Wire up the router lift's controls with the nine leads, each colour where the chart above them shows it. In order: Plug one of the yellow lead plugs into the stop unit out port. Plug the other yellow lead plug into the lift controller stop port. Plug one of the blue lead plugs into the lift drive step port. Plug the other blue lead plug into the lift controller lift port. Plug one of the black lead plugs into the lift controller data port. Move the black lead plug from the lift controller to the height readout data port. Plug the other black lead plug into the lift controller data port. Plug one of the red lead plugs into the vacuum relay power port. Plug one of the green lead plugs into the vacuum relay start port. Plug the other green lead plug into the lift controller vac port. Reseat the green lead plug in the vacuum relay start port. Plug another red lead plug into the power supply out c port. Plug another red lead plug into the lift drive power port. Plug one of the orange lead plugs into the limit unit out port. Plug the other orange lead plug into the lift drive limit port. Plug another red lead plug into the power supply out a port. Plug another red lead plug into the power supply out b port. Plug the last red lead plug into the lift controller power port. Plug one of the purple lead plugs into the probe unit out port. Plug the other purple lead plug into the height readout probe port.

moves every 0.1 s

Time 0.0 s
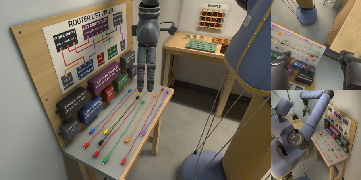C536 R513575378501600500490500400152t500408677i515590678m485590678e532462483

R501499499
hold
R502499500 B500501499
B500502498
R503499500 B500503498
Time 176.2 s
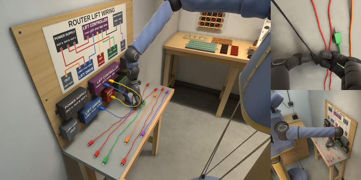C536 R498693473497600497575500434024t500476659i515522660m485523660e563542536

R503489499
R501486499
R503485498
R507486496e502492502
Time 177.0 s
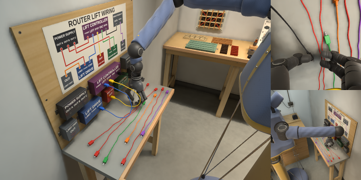C536 R502686471497600497575500434024t500476659i515523660m485523660e566536538

hold
hold
hold
R503500496499499500500
R507503493498497501500
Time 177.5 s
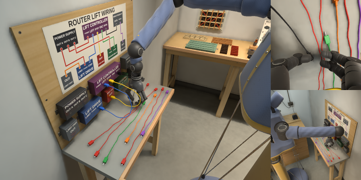C536 R503686471497600497576500435024t500476659i515523660m485523660e566537538

R510506491497496502500
R510507490497495503500
R507508492
R503509495498498501500
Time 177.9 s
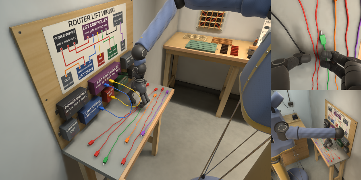C536 R506690468494600493579500439024t500476659i515523660m485523660e568540541

R499507498
R496502500
R494500499
R494499499
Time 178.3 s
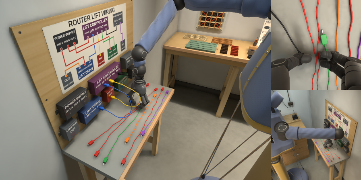C536 R505691468494599492580500440023t500477657i515523660m485523660e569541540

R494497499t500498502
R494497499
R495496499
R495496500
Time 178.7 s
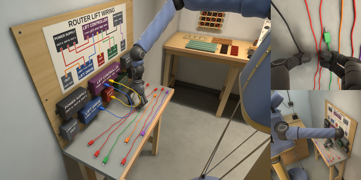C536 R502691468494599491580499440024t500476659i515523660m485523660e568541540

R494496500
R494498500e495499496
R494499500t500500499
R494499499
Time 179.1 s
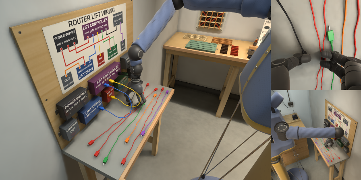C536 R500690468494599491580499440024t500476659i515523660m485523660e566540539

R495500499
R495500499
R496497500
R498494500t500499501
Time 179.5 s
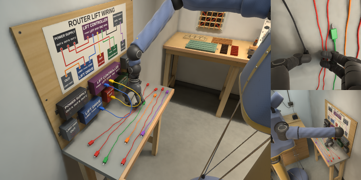C536 R497690468494599491580499440024t500476658i515523660m485523660e565540538

R499491501500498501500
R498491503499496503500
R495492508498493505500
R493494512497490506500
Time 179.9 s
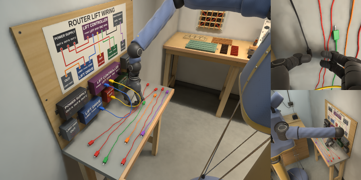C536 R496687470491599490583502444024t500476658i515523660m485523660e568538540

R493496512496490505500
R494497510497492504500
R497497505498495503500
R499498500
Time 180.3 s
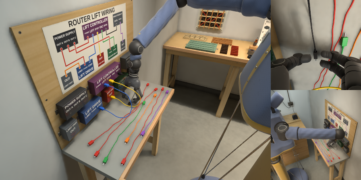C536 R493686475487598484589505455024t500476658i515523660m485523660e573537544

hold
hold
hold
R504496498
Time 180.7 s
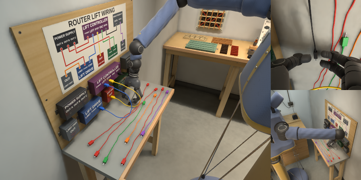C536 R493686474486598484589505455024t500476658i515523660m485523660e574538545

R508493495
R516487494e507493505
R523482492e512488509
R528477493e517487512
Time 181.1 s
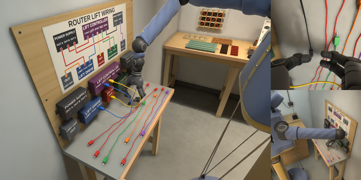C536 R499681473486598484589505455024t500476658i515523660m485523660e577534547

R533477492500502499500e519489513
R534477484499504500500e517489511
R535484475499507499500
R533486467498511499500
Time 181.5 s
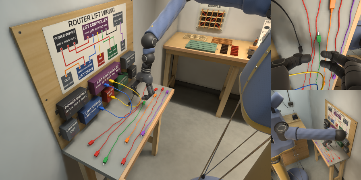C536 R513673467485598484586505449024t500476658i515523660m485523660e584530551

R531486464497514499500
R526481468497516500500
R519476476497517500500
R509471488496518500500e508488505
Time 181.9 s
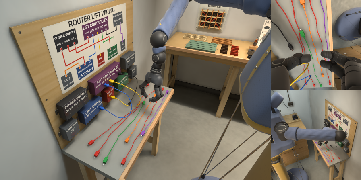C536 R524666454481597484572503431024t500476658i515523660m485523660e585530552

R499468498496518500500e511484506
R490466508497518500500e514482507
R485466515497518501500e517483508
R479466521497518501500e519482509
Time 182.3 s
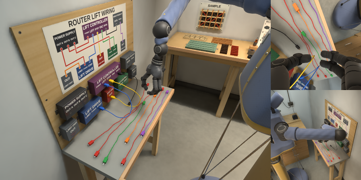C536 R521652457476596485551499414024t500476658i515523660m485523660e590523555

R475467524497518501500e518484508
R473470525497518502500e517487507
R472471526497518502500e517489507
R473474525498518502500e512491505
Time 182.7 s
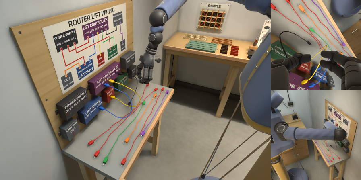C536 R509640468471595487527495404024t500476658i515523660m485523660e597516557

R473478524498518502500e508493503
R474481521498518503500e504495501
R477485518498518503500e502496500
R479487515499518503500e500498500
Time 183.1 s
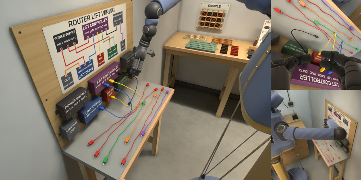C536 R498632478465593492501492400024t500476658i515523660m485523660e598513558

R481491512499518503500e494501497
R483494508499519504500
R485496505499519504500
R488499502500518503500
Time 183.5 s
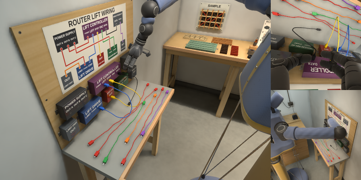C536 R490630483460592501474490404024t500476658i515523660m485523660e595513556

R490502500500517503500
R489504500500514503500
R487504502500510502500e488504494
R488503503500505501500e492502496
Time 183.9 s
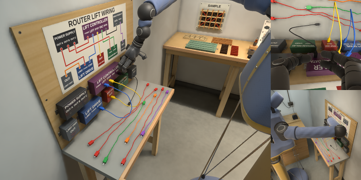C536 R485631484458590509456488411024t500476658i515523660m485523660e588514553

R491501504
R496500501
hold
hold
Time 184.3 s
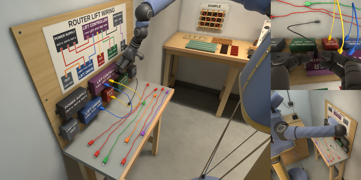C536 R482632486458590509454488412024t500476658i515523660m485523660e587514552

hold
hold
R498503499
R496507500
R495511500501500501500
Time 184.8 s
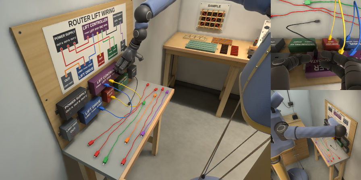C536 R481634486458590509455488412024t500476658i515523660m485523660e586515552

R495512499
R496512498
R497510499
R499507499
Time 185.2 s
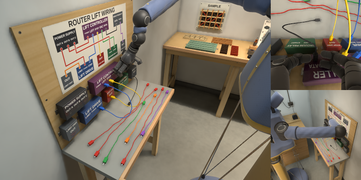C536 R479640486457590510455488412024t500476658i515523660m485523660e584519551

R500505498
hold
hold
hold
Rt500504500i500496500m500496500
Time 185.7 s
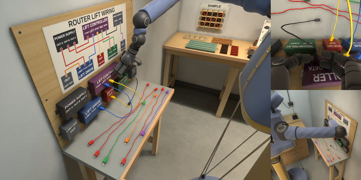C536 R479641486457590510455488412024t500476658i515523660m485522660e584520551

R501499499t500505500i500495500m500495500
Ri500495500m500495500
Rt500503500i500495500m500495500
Rt500503500i500495500m500495500
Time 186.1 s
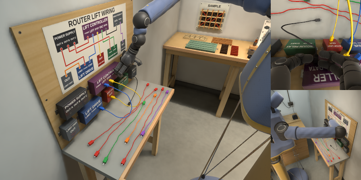C536 R479641486457590510455488412013t500481658i515517660m485516660e584520551

Rt500503500i500495500m500495500
Rt500498500i500495500m500495500
Ri500495500m500500499
Ri500495500
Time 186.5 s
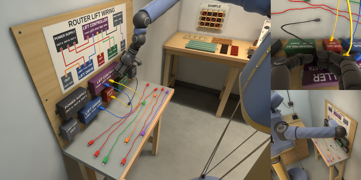C536 R479641486457590510455488412011t500480659i515511660m485514661e584520551

Rt500502500i500500499m500498499
Rt500511495i500494496m500491496
Rt500519489i500487491m500484492
Rt500520487i500484490m500482490
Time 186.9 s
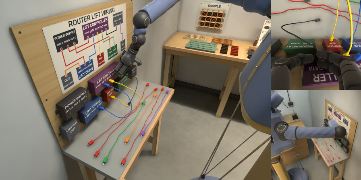C536 R479641486457590510455488412007t500482658i515510659m485514660e584520551

Rt500521487i500483490m500480489
Rt500523485i500481489m500478488
Rt500525482i500480487m500476486
Rt500526482i500479487
Rt500526481m500475485
hold
hold
R500499499
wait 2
R501499498
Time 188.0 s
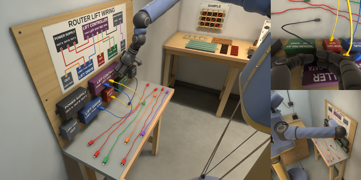C536 R479641486457590510455488412006t500483659i515510660m485514661e584520551

R502499498
R504499497
R505499496e502500501
R507499496t500527481i500478486e502499501
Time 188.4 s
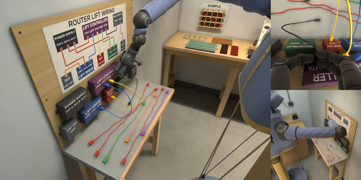C536 R479641486457590510455488412006t500483659i515510660m485514661e584520551

R508499495e502499501
R509499495
R510499494t500527480i500477485m500474484
R513499493
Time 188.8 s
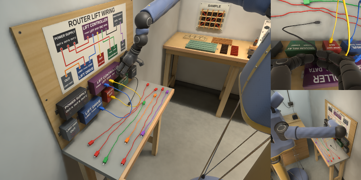C536 R483641484457590510455488412006t500483660i515510661m485514662e585519552

R512499492
R510500493t500525482i500479486m500476485
R508500494t500522485i500481488m500479488
R506499495t500521486i500482489
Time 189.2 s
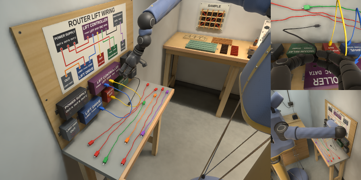C536 R487641482457590510455488412006t500483660i515510661m485514662e586520552

hold
hold
hold
hold
R506498507
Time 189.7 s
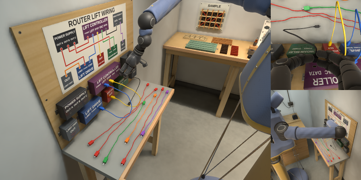C536 R487641482457590510455488412006t500483660i515510661m485513662e586520552

R513497516
R521495530500499500500e541499521
R527495540500497500500e553499525
R530496546500497500500t500522485i500481488e561503526
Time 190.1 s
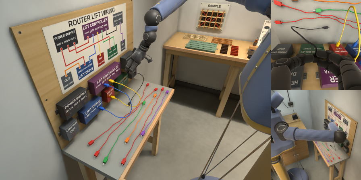C536 R496640496457590509457488411006t500483660i515510661m485513662e601519559

R528498546500497499500t500521486i500482489m500480488e558505522
R519499540e547506516
R509500531500498500500e533504510
R500501520500499500500
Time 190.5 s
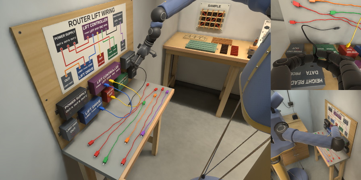C536 R503640513457590507460488409006t500483660i515510661m485513662e620521566

R494500510
hold
R498498499
hold
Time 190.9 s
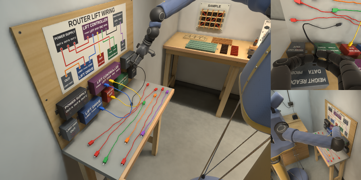C536 R501640514457590507460488409006t500483660i515510661m485513662e621521566

R501498499
hold
hold
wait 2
R498499499
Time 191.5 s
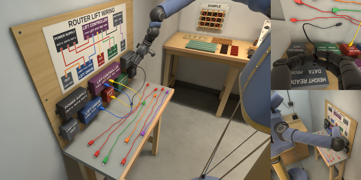C536 R501641514457590507460488409006t500483660i515510661m485513662e621521566

R495499501500500499500
R493498502
R492498502501500499500
R493499502
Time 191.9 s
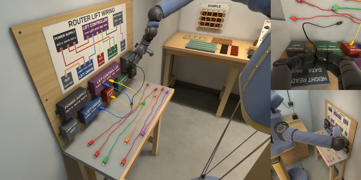C536 R498641516458591507459488409006t500483660i515510661m485513662e618521566

R494498502
R495498502500500500500
R494498502t500523484i500480488m500478487
R492499502t500525482i500478486m500476485
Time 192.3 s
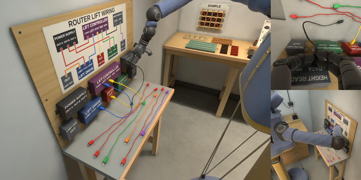C536 R497641517459591507460489409006t500483660i515510661m485513662e617521565

R491499503t500527479i500477484m500474483
R490499504
R489499504i500477485
R491499503
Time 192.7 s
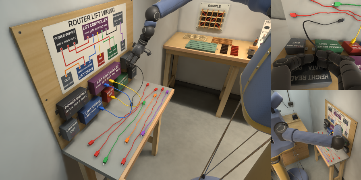C536 R495641517459591507459489409006t500483660i515510660m485514662e615521565

hold
R494499501
R497499500e501497500
R500499499e504497501
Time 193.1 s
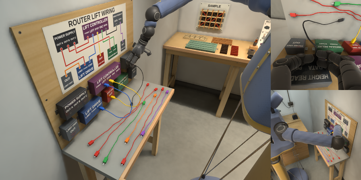C536 R495641517458591508459489409006t500483660i515510660m485513662e615521565

R501499498e503500501
R501499497
hold
hold
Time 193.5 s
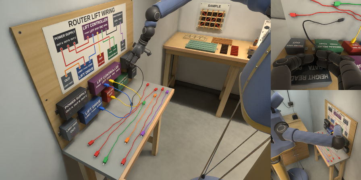C536 R495641517458590508459489409006t500483660i515510660m485513662e616520565

Rt500525482i500480487m500477485
R501499498t500513491i500493494m500489492
Rt500499497i500507499m500504497
Rt500493499i500512500m500509498
Rt500492499i500513500m500510498
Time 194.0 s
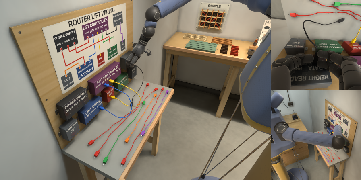C536 R495641517458591507459489409012t500481658i515515659m485516659e616520565

Rt500492501m500508501
Rt500498500i500503500m500503500
hold
Rm500499500
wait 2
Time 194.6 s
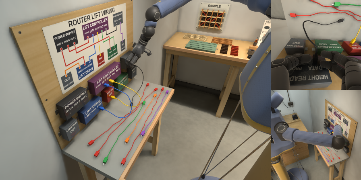C536 R495641517459591507459489409024t500476658i515523660m485522660e616520565

hold
R501497498
R502494498
R504489497500499500500
R505484495500498500500
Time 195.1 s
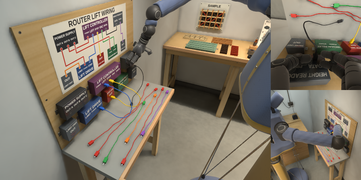C536 R496638517459591507460489409024t500476658i515523660m485522660e617519565

R505481490500494499500
R502481483500489499500
R499483478500485498500
R498485476499482498500e497492498
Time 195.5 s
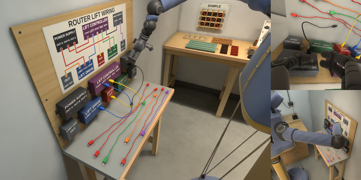C536 R497631510459591500476489403024t500476658i515523660m485522660e618516565

R498489475499481498500
R499494475500481498500
R499500474500481498500
R500506475500481497500
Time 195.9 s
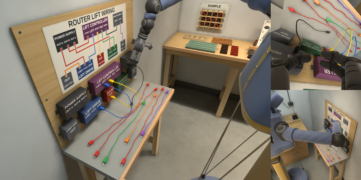C536 R496630499464593489504489401024t500476658i515523660m485522660e615514564

R502515477500482497500
R503523478500482498500e484509495
R504530479500481498500e483511495
R504535481501481498500e482515495
